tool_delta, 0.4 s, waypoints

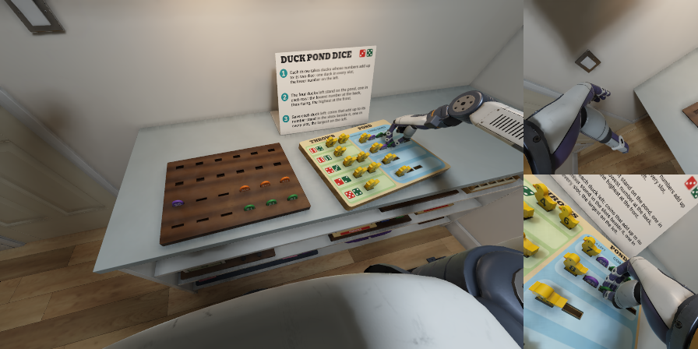R 501 444 515, 0 100 0, -41 0 91, 1, tips 15 38 124, 24 55 125, 6 53 126, -10 43 55, -22 42 51. L -508 68 367, 0 100 0, 25 0 -97, 96, tips 15 12 123, 21 -106 124, 4 -106 125, -13 -107 122, -28 -104 102. Base. Head -15 51. Camera 1285, 0 78 63, 100 0 0

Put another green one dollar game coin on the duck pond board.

R499499495500500500508t500494500i500506500m500507500r500499500l500500500 L500500500 B500500500
